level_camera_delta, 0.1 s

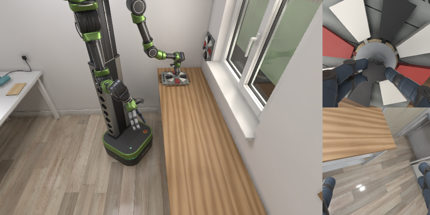R -106 736 667, 43 71 -56, -20 -53 -82, 126, tips 0 -75 146, 12 74 147, -12 74 147. L 182 1025 1684, 0 100 -2, -34 2 94, 23, tips 0 20 144, 12 -20 146, -12 -21 146. Base. Camera 1092, 1 67 74, 100 -1 0

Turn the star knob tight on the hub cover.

R500500500500500500500t500500500i500500500m500500500 L500501499501579500485t500493498i500505499m500503499 B500500500
